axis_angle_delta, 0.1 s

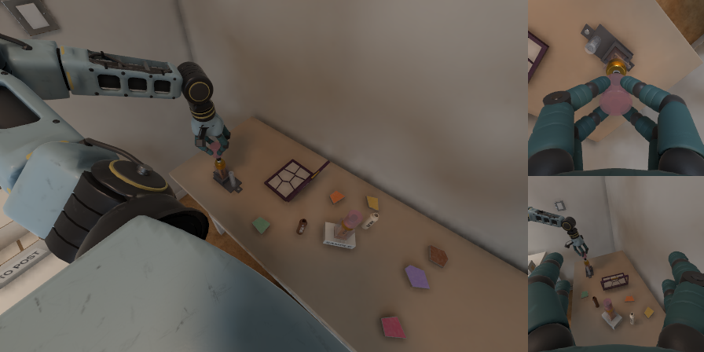R 447 -173 473, 25 95 -17, 96 -27 -11, 112, tips 19 -66 131, 19 66 131, -19 66 131, -19 -66 131. L 334 457 171, 7 6 -100, -63 77 0, 9, tips 19 12 130, 19 -14 130, -19 -14 130, -19 13 130. Base. Camera 108 50 620, 44 39 -81, 66 -75 0

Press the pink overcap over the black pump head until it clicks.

right position: 0.0 0.0 0.0; thumb: 0.0 0.0 0.0; index: 0.0 0.0 0.0; middle: 0.0 0.0 0.0; ring: 0.0 0.0 0.0
left position: -0.1 0.0 -0.3; rotation: 0.49 -0.85 0.20 1.3; gripper: 0.0; thumb: -0.1 -1.3 -0.6; index: 0.0 2.0 -1.0; middle: 0.0 2.1 -1.1; ring: 0.0 -2.1 -1.0
base: 0.0 0.0 0.0
